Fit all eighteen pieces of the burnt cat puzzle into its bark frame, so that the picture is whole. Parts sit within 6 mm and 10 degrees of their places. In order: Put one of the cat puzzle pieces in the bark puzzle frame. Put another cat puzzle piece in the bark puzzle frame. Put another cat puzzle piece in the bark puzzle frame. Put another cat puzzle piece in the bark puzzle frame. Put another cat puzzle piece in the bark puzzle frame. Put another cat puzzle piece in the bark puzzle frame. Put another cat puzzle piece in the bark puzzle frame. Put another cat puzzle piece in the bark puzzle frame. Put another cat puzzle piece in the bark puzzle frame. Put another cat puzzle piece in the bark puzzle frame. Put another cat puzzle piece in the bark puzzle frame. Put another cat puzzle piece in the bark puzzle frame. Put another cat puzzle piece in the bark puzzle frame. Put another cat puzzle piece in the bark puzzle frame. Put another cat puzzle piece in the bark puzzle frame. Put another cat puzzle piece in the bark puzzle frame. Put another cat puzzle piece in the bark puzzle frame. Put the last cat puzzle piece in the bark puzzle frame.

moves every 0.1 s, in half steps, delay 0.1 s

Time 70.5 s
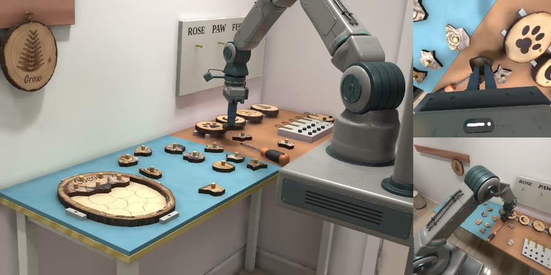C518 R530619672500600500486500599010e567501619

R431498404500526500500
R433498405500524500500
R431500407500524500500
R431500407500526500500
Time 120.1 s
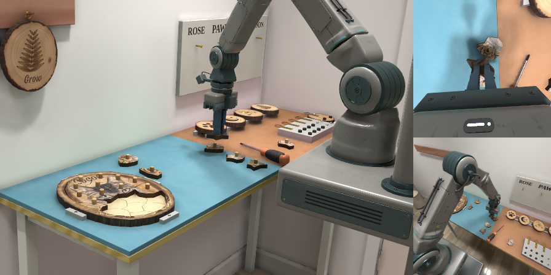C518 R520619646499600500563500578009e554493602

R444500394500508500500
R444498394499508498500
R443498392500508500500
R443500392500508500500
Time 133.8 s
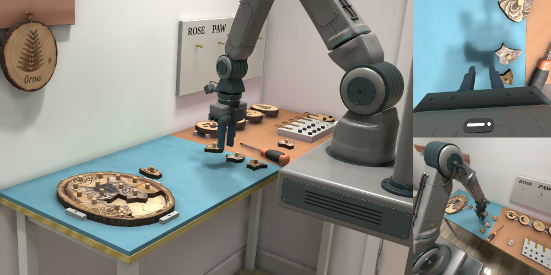C518 R527622626499600500571500571029e555487594

R534540550500518500500
R522546531500518500500
R510538513502516499500
R501526504502512499500
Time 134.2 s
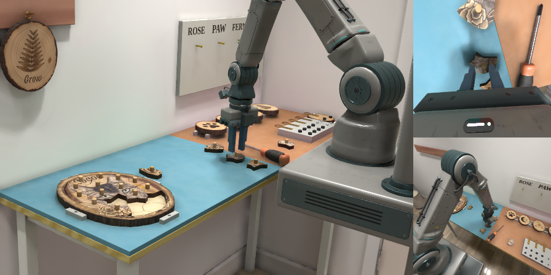C518 R535630637499600500579501561029e556493604

hold
R499504498
hold
hold
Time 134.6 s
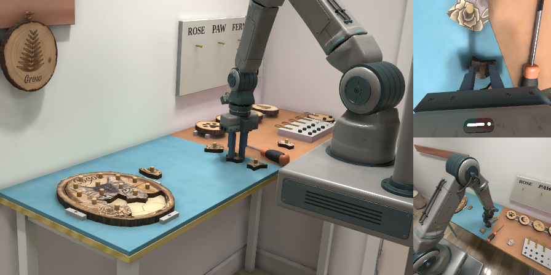C518 R535633637500600501583500556029e554495605

R500500500500500500472
hold
hold
hold
R500494500
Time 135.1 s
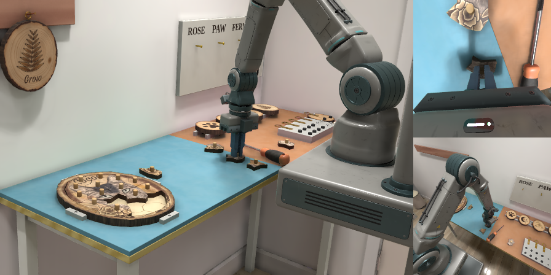C518 R535633637500600501583500556009e554495605

R500482500
R499464498
R496446495500498500500
R486440483500494500500
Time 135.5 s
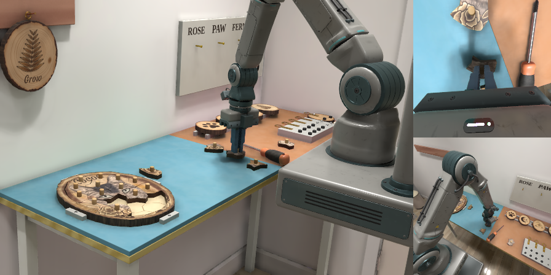C518 R535628637500600501583500556009e555493603

R473450466500490500500
R455468444500488500500
R440486428500486500500
R431496417500486500500
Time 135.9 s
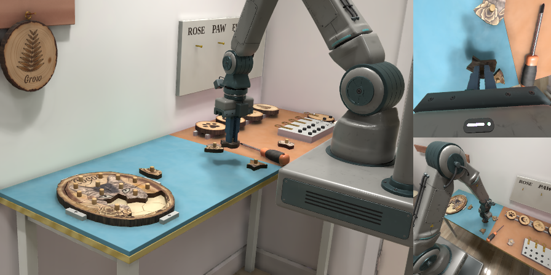C518 R529619629500600501578500562009e557486594

R428500412500486500500
R429500411500486500500
R430500412500484500500
R430500412498484501500
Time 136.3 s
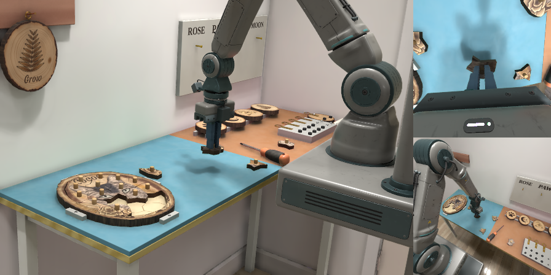C518 R514619611500600501572500570010e549485583

R428500412498486501500
R429500411500486500500
R429500411500486500500
R430500412500486500500
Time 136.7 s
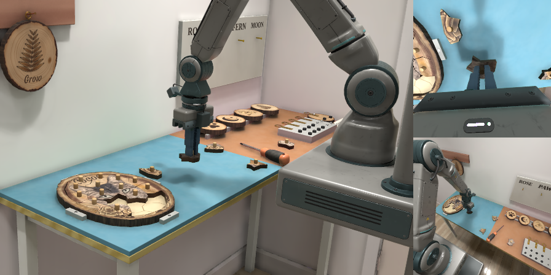C518 R499619593500600501564500577010e542487573

R429500413500486500500
R429500413500486500500
R430500412498486501500
R429500413498486501500
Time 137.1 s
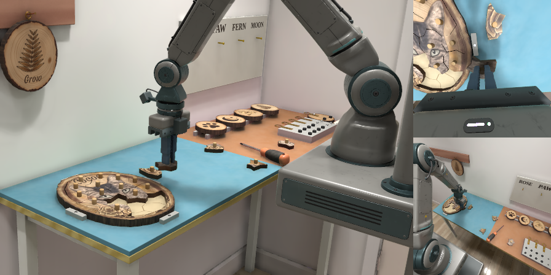C518 R485619576500600501556499583010e536490562

R430502412500484500500
R428506412500484500500
R430512412500486500500
R435522421498486501500
